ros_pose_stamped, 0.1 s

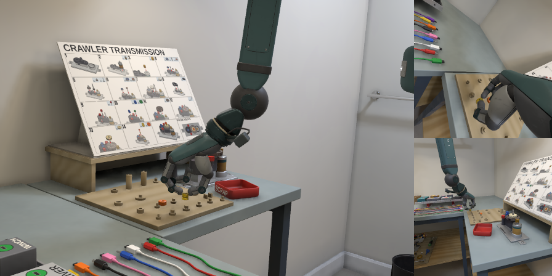R 543 158 47, 5 -3 -100, 94 33 4, 2, tips 18 33 107, 18 58 108, 7 44 67. Base. Camera 125 1036 336, 39 -91 -17, -92 -40 5
pose: {position: {x: 0.5431, y: 0.1575, z: 0.0473}, orientation: {x: 0.577, y: 0.816, z: 0.004, w: 0.028}}
gripper: {position: 0.0022}
thumb: {thumb_x: 0.0177, thumb_y: 0.0335, thumb_z: 0.1067}
index: {index_x: 0.0183, index_y: 0.0576, index_z: 0.1084}
middle: {middle_x: 0.0065, middle_y: 0.0437, middle_z: 0.0670}
base: {forward: 0.0000, left: 0.0000, turn_left: 0.000}

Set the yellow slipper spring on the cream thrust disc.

pose: {position: {x: 0.5463, y: 0.1408, z: 0.0736}, orientation: {x: 0.592, y: 0.805, z: 0.003, w: 0.027}}
gripper: {position: 0.0000}
thumb: {thumb_x: 0.0178, thumb_y: 0.0364, thumb_z: 0.1054}
index: {index_x: 0.0194, index_y: 0.0539, index_z: 0.1066}
middle: {middle_x: 0.0065, middle_y: 0.0437, middle_z: 0.0668}
